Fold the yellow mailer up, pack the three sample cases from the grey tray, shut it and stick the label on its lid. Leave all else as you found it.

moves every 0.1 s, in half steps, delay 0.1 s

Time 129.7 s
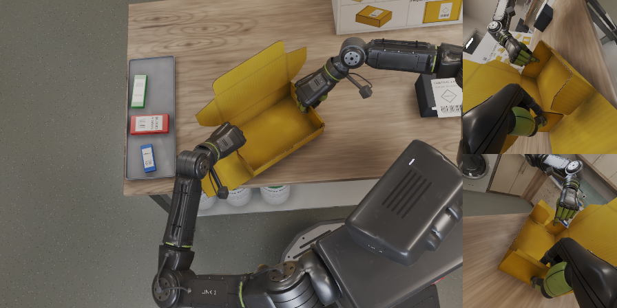C570 R521815393486599494413485453002t516532624i517551624m507546560r489543556l478542551e619763392 L469812368492592538417515447000t515457624i516447626m507455563r490458557l478459551e438786267

L503508499
L502506501500500500500
hold
hold
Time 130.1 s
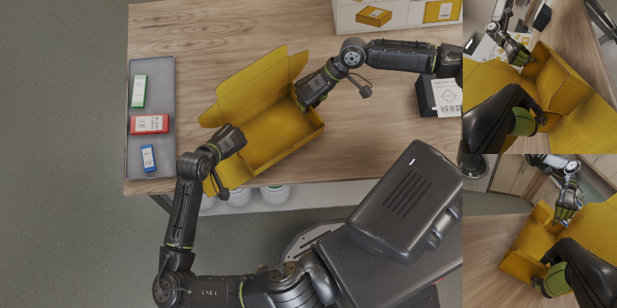C570 R521815393486599494413485453002t515532624i517551624m507546560r489543556l478542551e619763392 L469813367491591539416515447000t515457624i516447626m507455563r490458556l478459551e438786267

L503506499512502507500t506467482i507534480r500499499
L504508498525502513500t505470485i506531483
L502508497530502516500t505472487i506528485
L502508497532504517500t504474488i505527487
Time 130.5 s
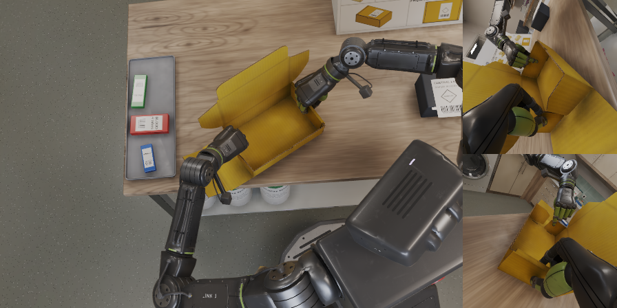C570 R521815393486599494413485453002t515532624i517551624m507546560r489543556l478542551e619763392 L470813367486585550415516449000t515458624i517446626m507455563r490457556l478458551e439787260

L502508497533506515500t504475489i505525488
L502506497533506515500t504476489
L501506498531506514500t504477490i505524488
L502506501529506515500t503478490
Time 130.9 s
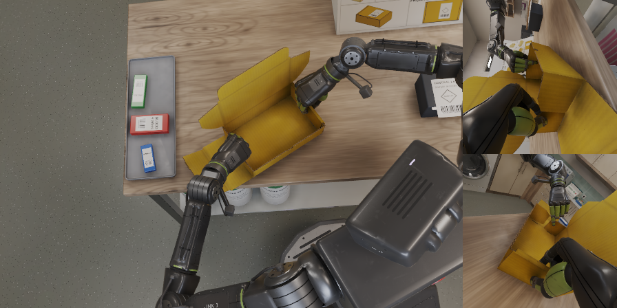C570 R521815393486599494413485453002t515532624i517551624m507546560r489543556l478542551e619764392 L470814366480569570412518456000t515458624i516446626m507455563r490457556l478459551e441788251

L502506501521504512500i505523489
L502504501514502508500t503478491
L502504501512500507500
L502504501512500507500i504523490
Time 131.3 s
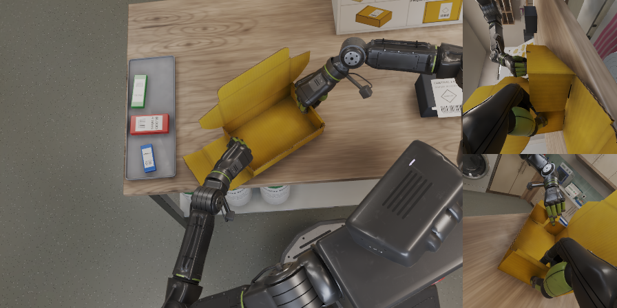C570 R521815393486599494413485453002t515532624i517551624m507546560r489543556l478542551e619764392 L470814366476556579410517461000t516458624i516446626m507455563r490457556l478459551e442789247

L501504503511500509500
L501502503511500509500
hold
hold
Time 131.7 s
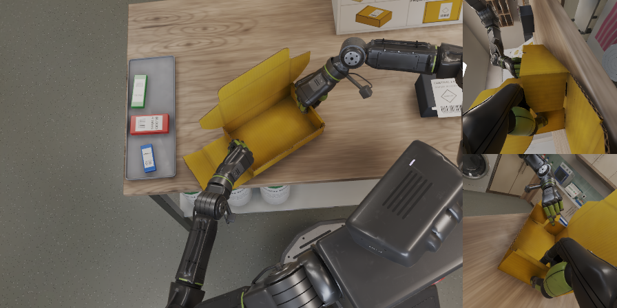C570 R521815393486599494413485453002t515532624i517551624m507546560r489543556l478542551e619764392 L470814366473548583409515462000t516458625i517446626m507455563r490457556l478459551e443789246

L502502504503502502500
L502504504507502504500t501479491
L501504505509500505500
L500502504508500507500
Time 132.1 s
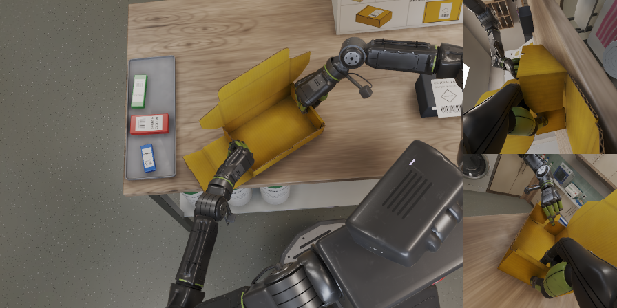C570 R521815393486599494413485453002t515532624i517551624m507546560r489543556l478542551e619764392 L470814366473545585408515463000t516458625i517446626m507455563r490457556l478459551e443789245

L500502504508500507500
L501502505509500505500
L501502505507500504500
hold
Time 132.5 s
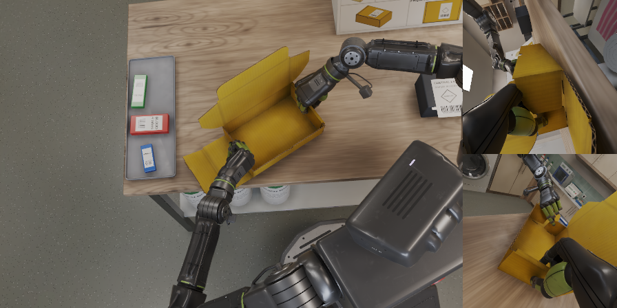C570 R521815393486599494413485453002t515532624i517551624m507546560r489543556l478542551e619764392 L470813367471539587408514463000t516458625i517446626m507455563r490457556l478459551e443789245

hold
hold
hold
hold
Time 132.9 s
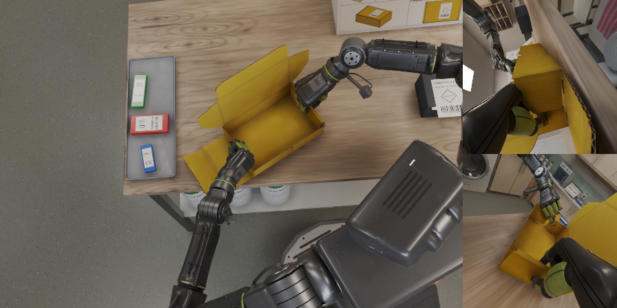C570 R521815393486599494413485453002t515532624i517551624m506546560r489543556l478542551e619764392 L469813367470539587408513463000t516458625i517446626m507455563r490457556l478459551e443790245

L500506504
L500508504
hold
L500510507
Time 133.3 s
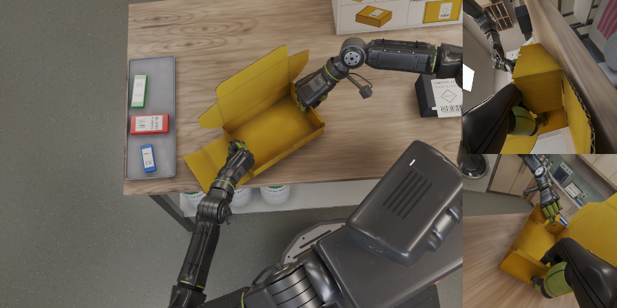C570 R522815393486599494413485453002t515532624i517551624m506546560r489543556l478542551e619764392 L469813367471539587408514463000t516458625i517446626m507455563r490457556l478459551e443789245

L500512507
L499512506
L498514508
L497514510
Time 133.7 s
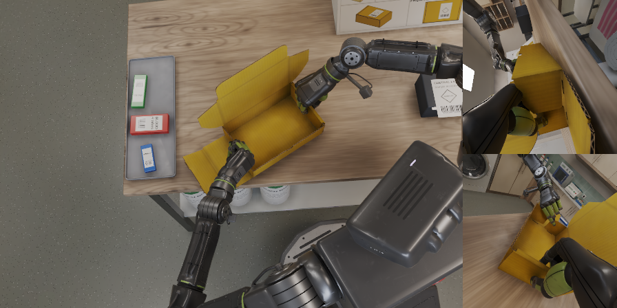C570 R522815393486599494413485453002t515532624i517552624m506546560r489543556l478542551e619764392 L469813367471539587408514463000t516458625i517446626m507455563r490457556l478459551e443789245

L497514510
L496516511
hold
L494516510
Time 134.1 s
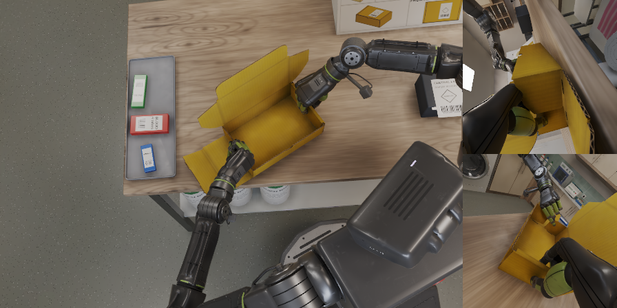C570 R522815393486599494413485453002t515532624i517552624m506546560r489543556l478542551e619764392 L469814367471539587408514463000t516458624i517446626m507455563r490457556l478458551e443789245

hold
L496516511
hold
hold
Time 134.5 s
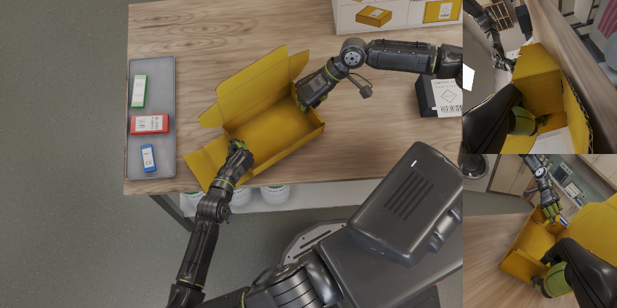C570 R522815393486599494413485453002t515532624i517552624m506546560r489543556l478542551e619764392 L469814367471539587408514463000t516457624i517446626m507455563r490457556l478458551e442789246

L498512508t502482492i503520491
R504532498t502517494i502489495 L496510507501500503500t501492497i501509497
R502532497t502520493i502487494 L499506506t500501500i501499500
L500502504502500501500t500503500i501498500
